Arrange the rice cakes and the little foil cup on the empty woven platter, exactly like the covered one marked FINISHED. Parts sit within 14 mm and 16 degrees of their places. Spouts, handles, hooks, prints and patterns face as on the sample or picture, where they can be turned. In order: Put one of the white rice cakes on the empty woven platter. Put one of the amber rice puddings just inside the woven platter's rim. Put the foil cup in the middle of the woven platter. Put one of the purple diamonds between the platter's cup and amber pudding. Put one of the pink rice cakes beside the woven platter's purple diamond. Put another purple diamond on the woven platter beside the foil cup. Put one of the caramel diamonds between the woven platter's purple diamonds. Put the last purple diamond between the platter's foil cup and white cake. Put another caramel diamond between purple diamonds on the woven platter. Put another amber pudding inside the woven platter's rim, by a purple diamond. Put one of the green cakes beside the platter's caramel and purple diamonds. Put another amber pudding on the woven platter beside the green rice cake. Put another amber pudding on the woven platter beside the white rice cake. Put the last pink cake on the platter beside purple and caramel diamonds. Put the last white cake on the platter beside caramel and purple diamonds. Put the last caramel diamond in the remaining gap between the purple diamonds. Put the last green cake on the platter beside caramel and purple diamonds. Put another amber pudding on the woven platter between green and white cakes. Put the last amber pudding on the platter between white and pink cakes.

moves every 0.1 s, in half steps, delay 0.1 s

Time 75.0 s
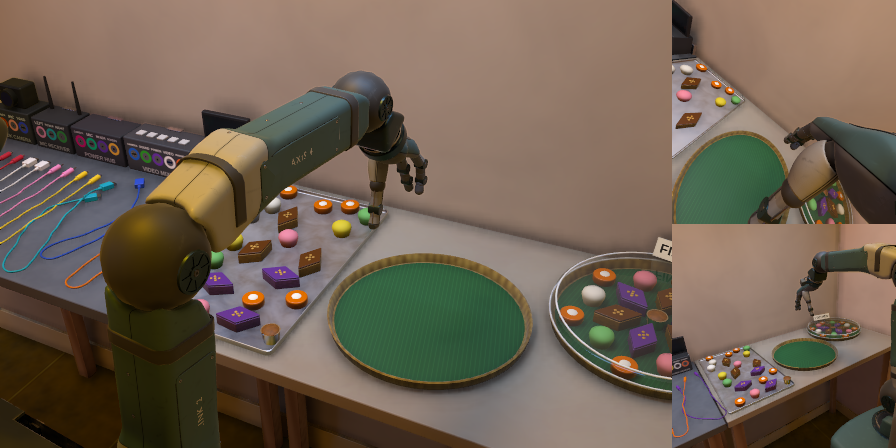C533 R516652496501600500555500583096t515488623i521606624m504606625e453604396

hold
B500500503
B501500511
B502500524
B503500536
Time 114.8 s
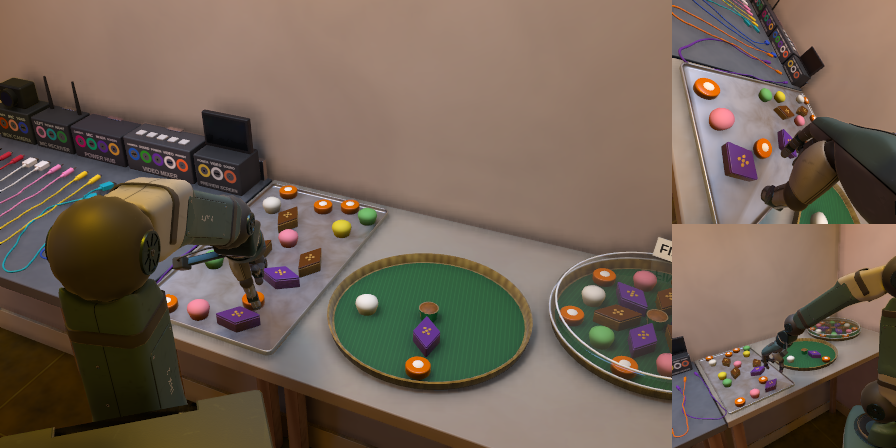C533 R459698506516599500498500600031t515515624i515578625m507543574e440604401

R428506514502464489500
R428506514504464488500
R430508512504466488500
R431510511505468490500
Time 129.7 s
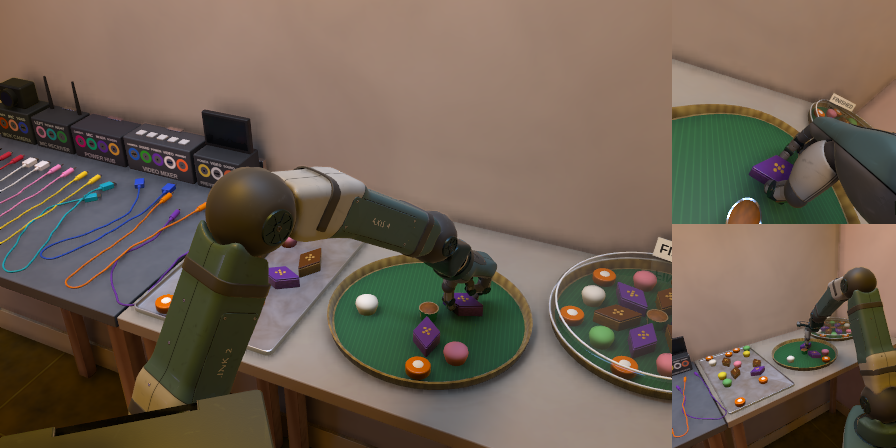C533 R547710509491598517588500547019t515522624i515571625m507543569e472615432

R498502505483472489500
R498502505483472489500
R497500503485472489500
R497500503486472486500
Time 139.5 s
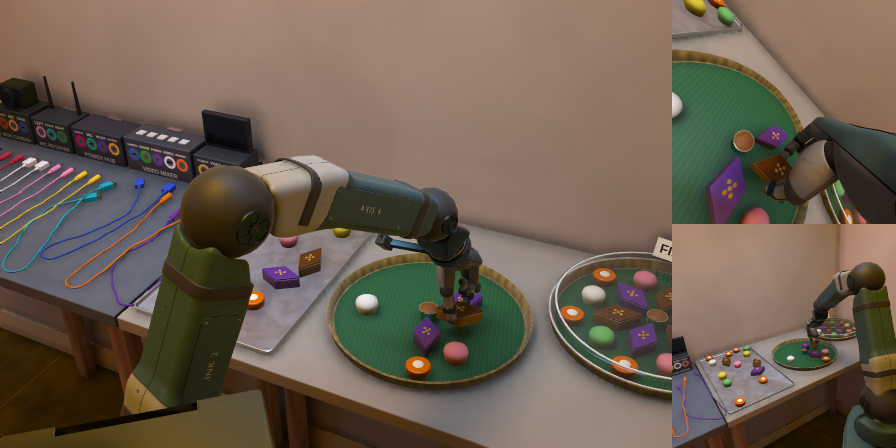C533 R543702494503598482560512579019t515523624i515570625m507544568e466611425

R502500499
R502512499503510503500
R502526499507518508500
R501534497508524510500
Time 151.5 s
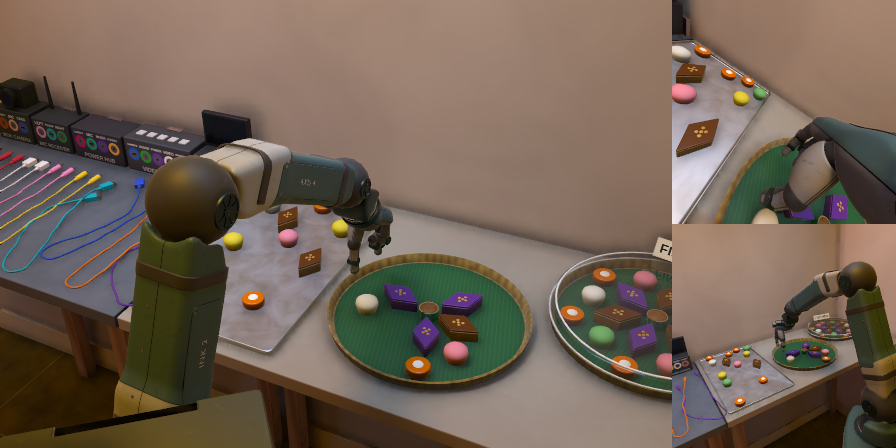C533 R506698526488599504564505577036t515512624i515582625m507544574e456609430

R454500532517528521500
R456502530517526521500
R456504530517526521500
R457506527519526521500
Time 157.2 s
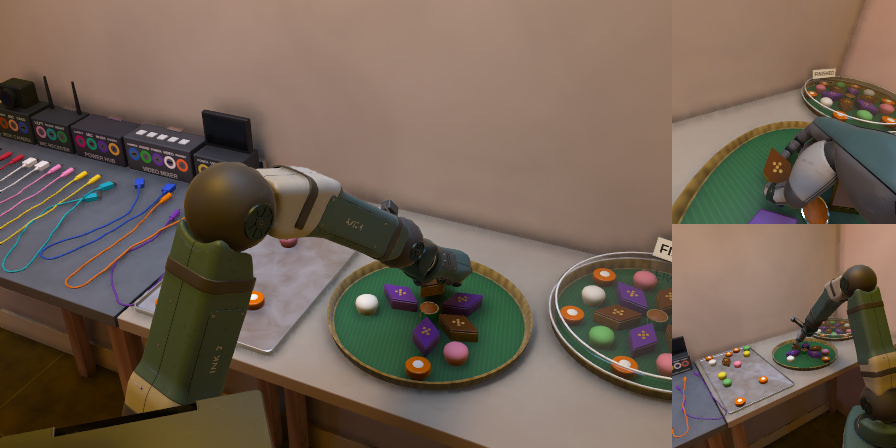C533 R537706519484583553599512511024t515520624i515574625m507544569e466613431

R501512502484484497500
R500510504481480496500
R500510506479476495500
R500506506478474493500
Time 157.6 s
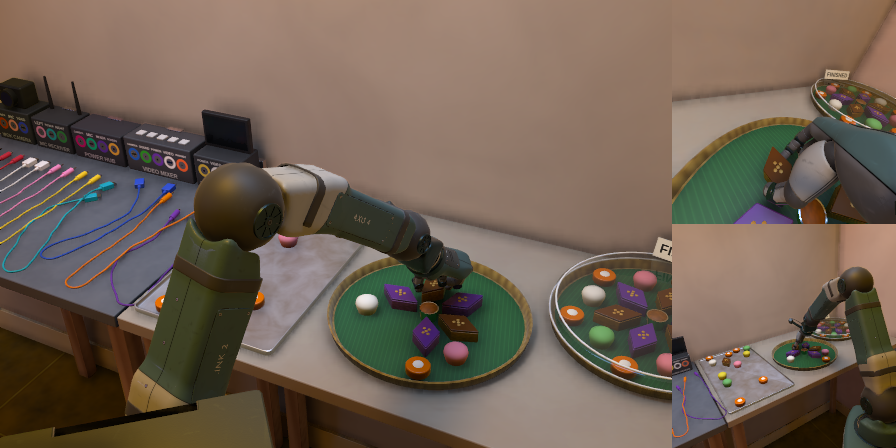C533 R536709519480589541597512521024t515520624i515574625m507544569e468614433

R500502504481474494500
R500500504483474494500
R498500505483474494500
R498502505485474493500
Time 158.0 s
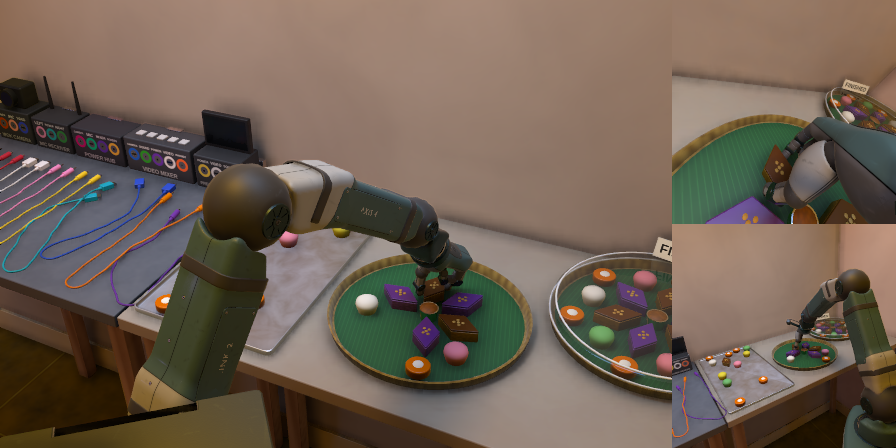C533 R537710519478595524592512537024t515520624i515573625m507544569e470616435

R498502507485472493500
R498500505486472490500
R498500505486472490500
R496500506486472492500
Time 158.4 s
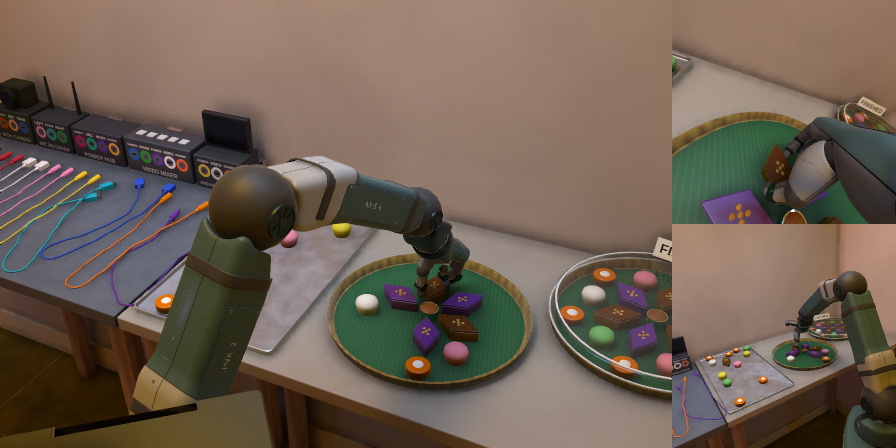C533 R537710519481598509584512553024t515520624i515573625m507544569e471617437

R498502505488474492500t500503500i501497500
R499502503493484494500t500501500i500499500
R498500501t500499500i500501500
Rt500497500i500504500
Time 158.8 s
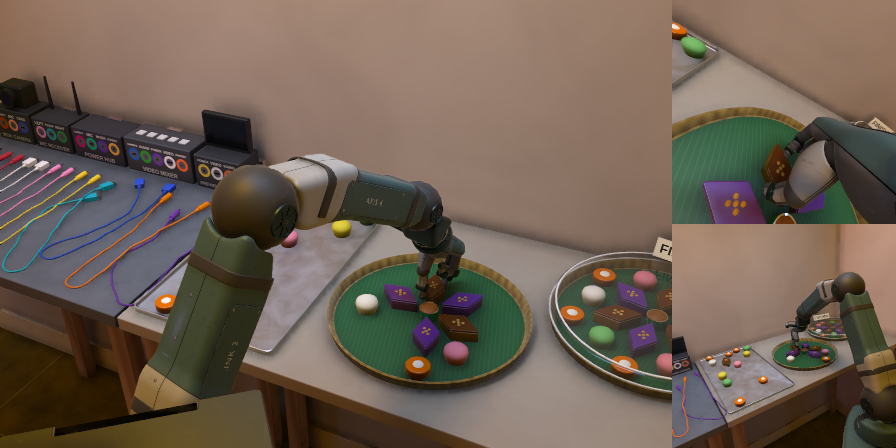C533 R536710519486599498575512566024t515519624i515573625m507544569e472618439

Rt500496500i500504500
hold
Ri500502500m500500502
Ri500502500m500500504
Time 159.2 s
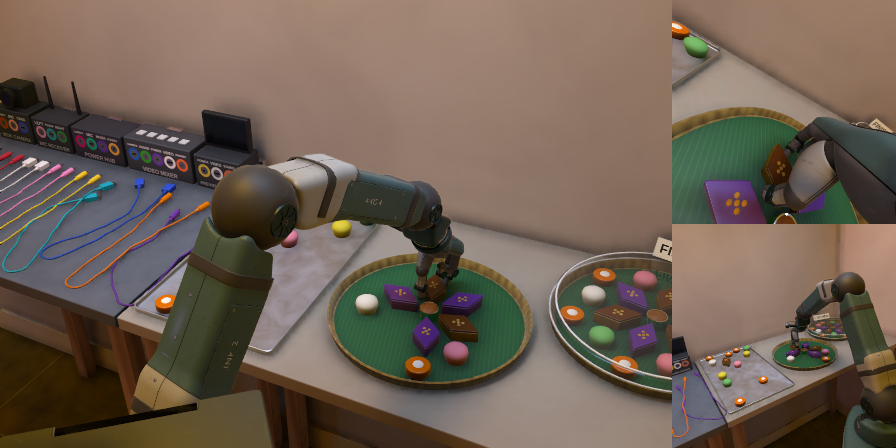C533 R536710520486599498574512566030t515516624i515577625m507544569e472618439

Rm500500504
Rm500500503
hold
Rm500500501
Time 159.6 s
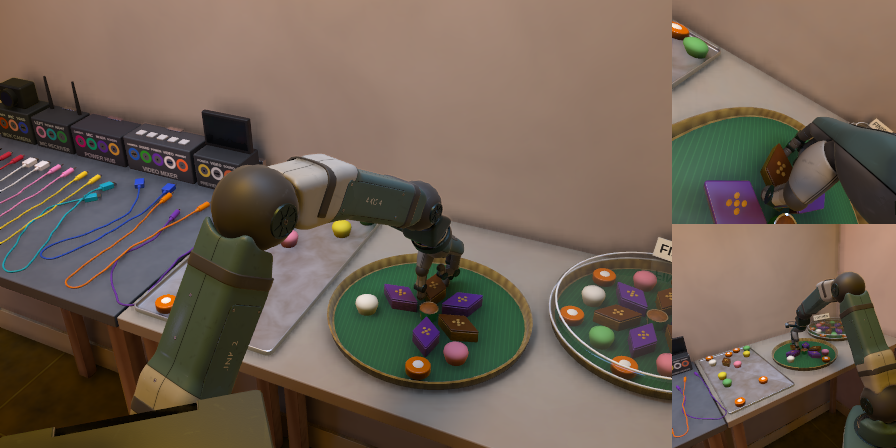C533 R536710520486599498574512566031t515515624i515579625m507544574e472618439

hold
R500498500
R500488500
R500478500
R500466500
R497462503500498500500
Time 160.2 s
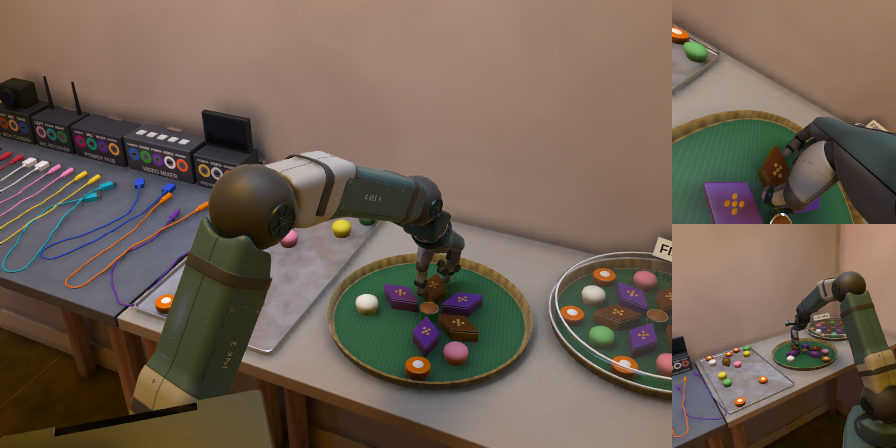C533 R536707520486599498574512566031t515515624i515579625m507544574e471617438

R483464523499490496500
R466468547498480494500
R448478567497472493500
R440484578498466490500
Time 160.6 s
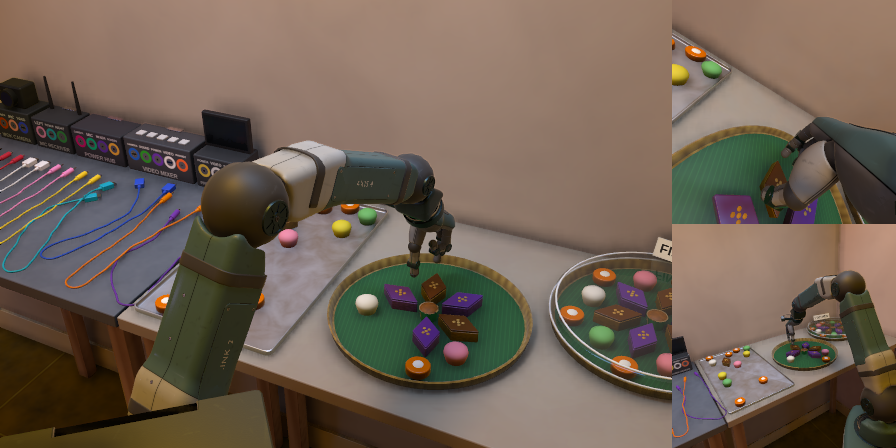C533 R532700526489599496568511572031t515515624i515579625m507544574e469617438

R434490585500464487500
R433494587501464487500
R431494588501464487500
R429496589501464487500
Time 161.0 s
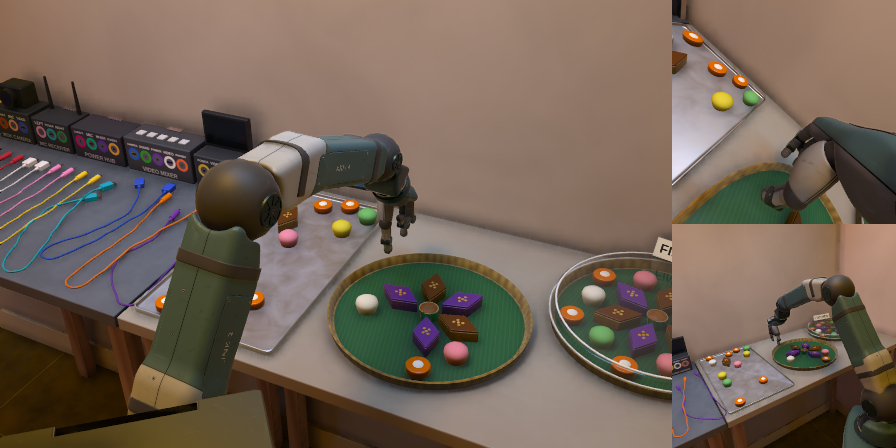C533 R520698543499600494548506587031t515515624i515579625m507544574e466619445

R428496591501466487500
R428498591503466486500
R427500590505466485500
R425502590505466485500
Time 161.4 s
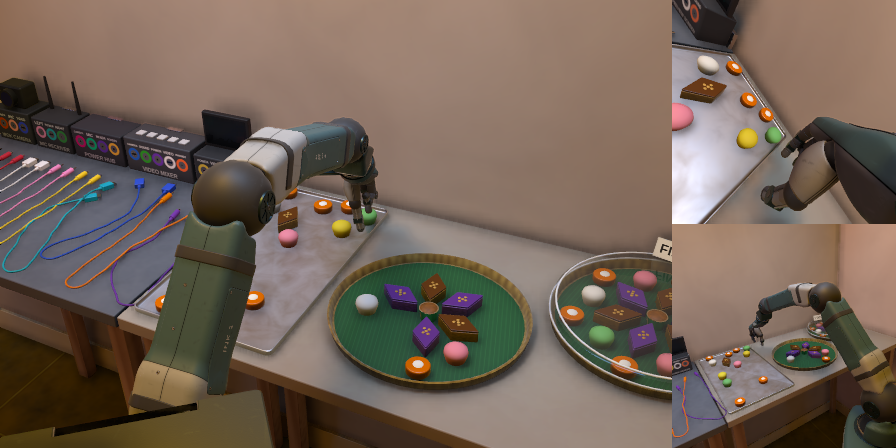C533 R506697561510599496525501597031t515515624i515579625m507544574e463624454

R426502592507466485500
R426502592506466483500
R425504590508468482500
R425506590509468484500
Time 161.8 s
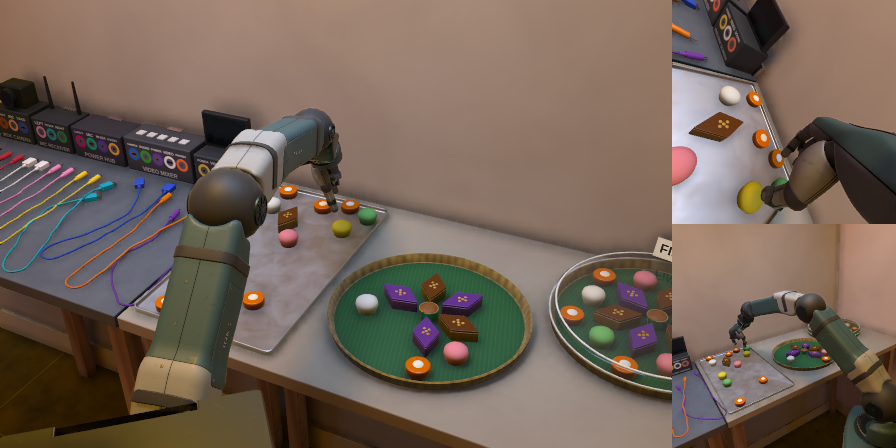C533 R492698580522597503501497600031t515515624i515579625m507544574e460632464

R426508592511470483500
R427510590511470483500
R431514584513472482500
R437516577513476484500
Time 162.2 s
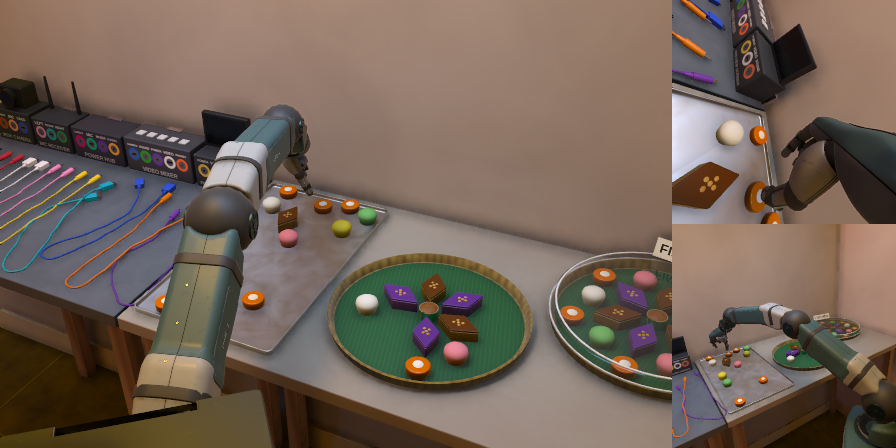C533 R478699599532593515479492597031t515515624i515579625m507544574e455646476

R452520559510482488500
R468520540508488493500
R484512519505494496500
hold
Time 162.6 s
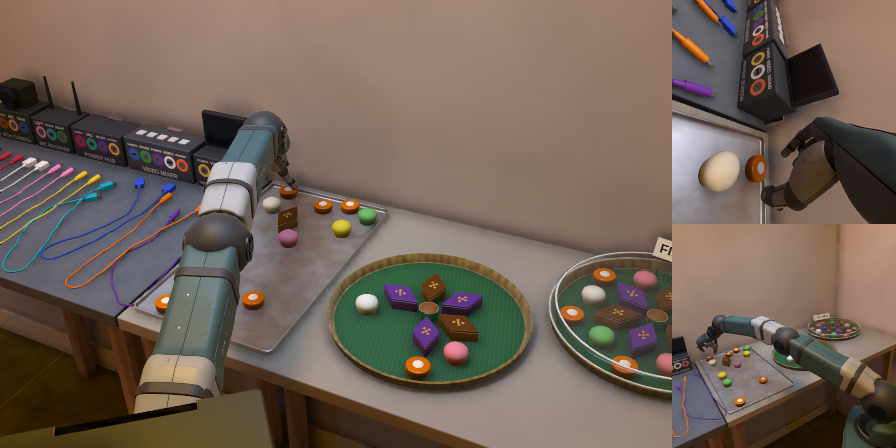C533 R469703611537589525466488593031t515515624i515579625m507544574e451662484

hold
hold
R500512500
R501524502
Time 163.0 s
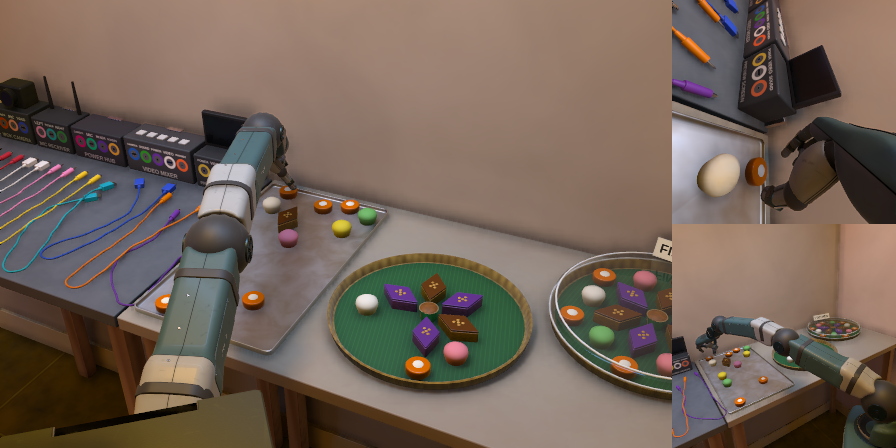C533 R469704611537589525466488593031t515515624i515579625m507544574e451662484

R501532502
R500530500t500505500i500495500
R500522500
R500512500
